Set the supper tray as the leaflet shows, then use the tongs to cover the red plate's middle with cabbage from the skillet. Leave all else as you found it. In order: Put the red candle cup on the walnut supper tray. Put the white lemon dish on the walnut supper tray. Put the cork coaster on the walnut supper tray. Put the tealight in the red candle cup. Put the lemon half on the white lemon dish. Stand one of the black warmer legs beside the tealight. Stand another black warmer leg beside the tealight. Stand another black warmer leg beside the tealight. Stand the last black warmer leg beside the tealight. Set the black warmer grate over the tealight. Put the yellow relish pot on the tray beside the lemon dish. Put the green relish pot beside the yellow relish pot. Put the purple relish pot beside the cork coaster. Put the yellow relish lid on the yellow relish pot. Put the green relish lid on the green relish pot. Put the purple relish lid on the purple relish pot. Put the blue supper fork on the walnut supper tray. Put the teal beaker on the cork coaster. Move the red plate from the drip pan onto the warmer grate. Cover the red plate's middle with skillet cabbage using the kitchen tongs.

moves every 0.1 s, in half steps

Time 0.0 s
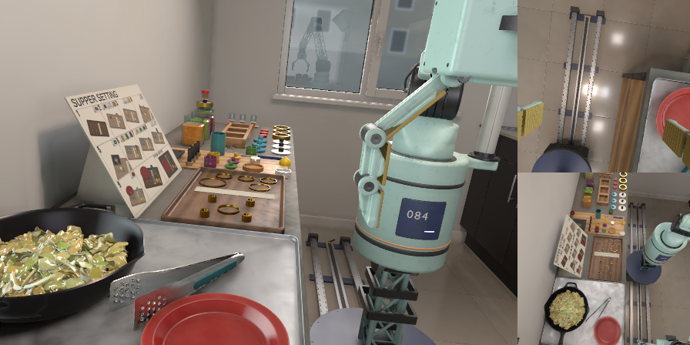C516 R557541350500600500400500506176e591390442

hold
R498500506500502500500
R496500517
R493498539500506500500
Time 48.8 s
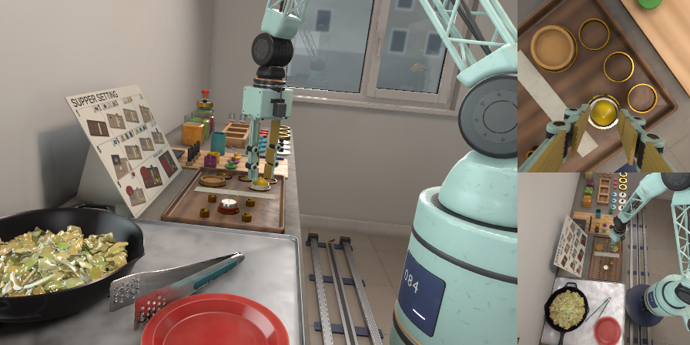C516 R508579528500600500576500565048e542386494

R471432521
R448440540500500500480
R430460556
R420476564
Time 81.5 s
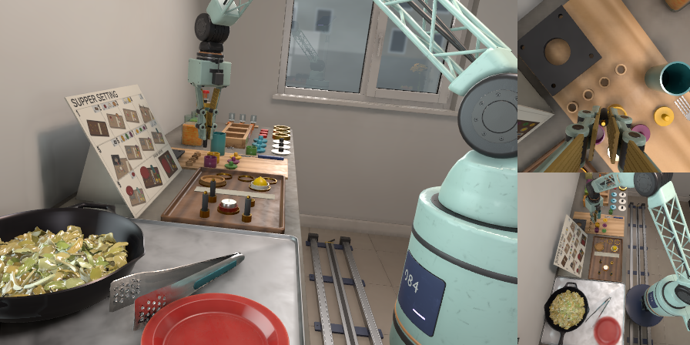C516 R461567584499600502576500565012e525413516

R544498397
R546498398
R545498400
R543500399
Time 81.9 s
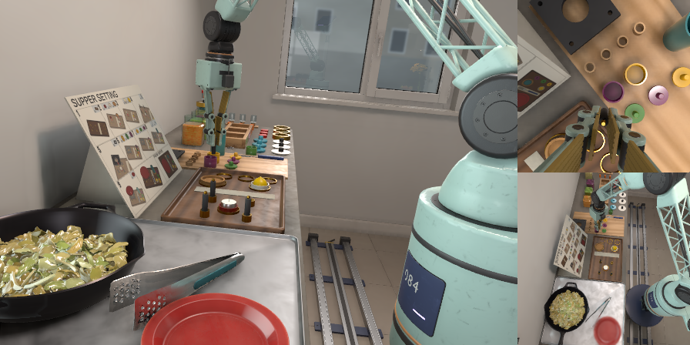C516 R470567563499600502576500565012e530400504

R543500399
R545500400
R545500400
R543500399
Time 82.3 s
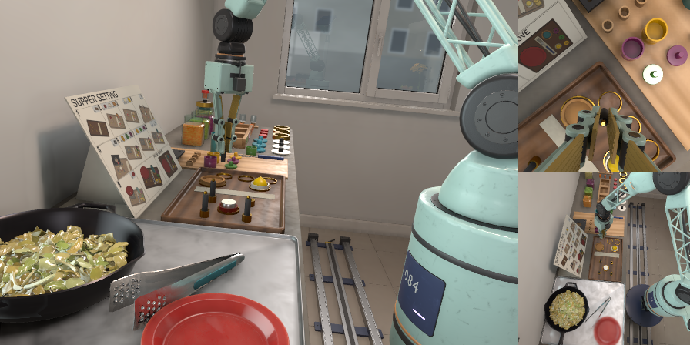C516 R480567541499600501576500565012e534390493

R543498399
R543498399
R544500401
R544500401
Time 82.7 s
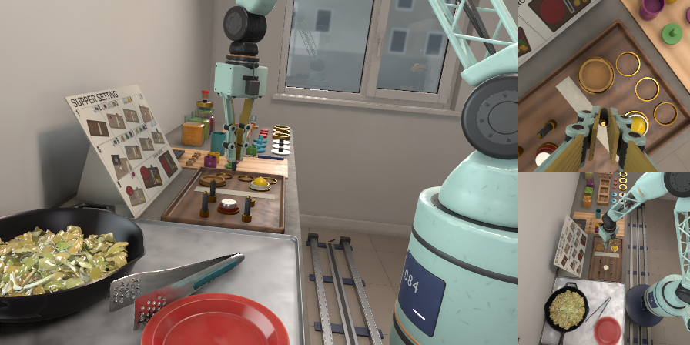C516 R490567520499600501576500565012e538382482

R545500400
R542504400
R541510402
R535520417
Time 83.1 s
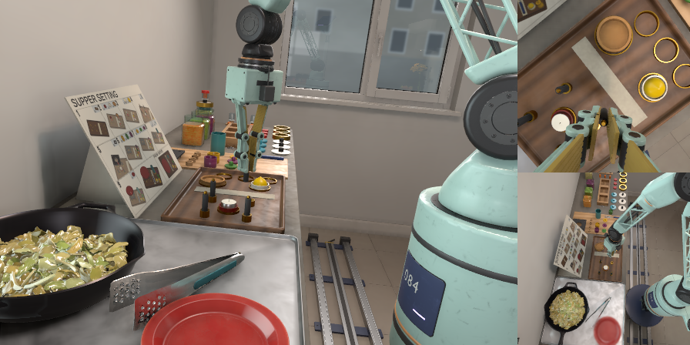C516 R499568499499600501576500565012e541376471

R528526434
R517530461
R507524483
R501514498
